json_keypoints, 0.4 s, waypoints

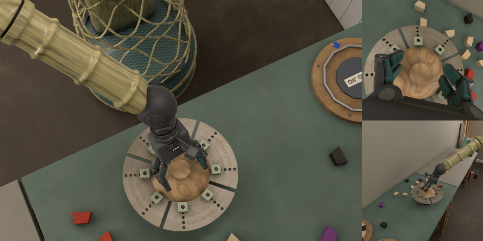R 801 -141 162, 45 5 -89, 11 -99 0, 90. Camera 1025 -251 1290, -29 14 -95, 42 91 0
{"arm": {"points": [746.3, -146.5, 268.8, 794.8, -85.8, 162.1, 806.9, -195.2, 162.1]}}

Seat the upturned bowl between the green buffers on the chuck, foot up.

{"arm": {"points": [754.7, -156.2, 283.9, 799.9, -91.6, 178.0, 813.9, -200.6, 174.6]}}
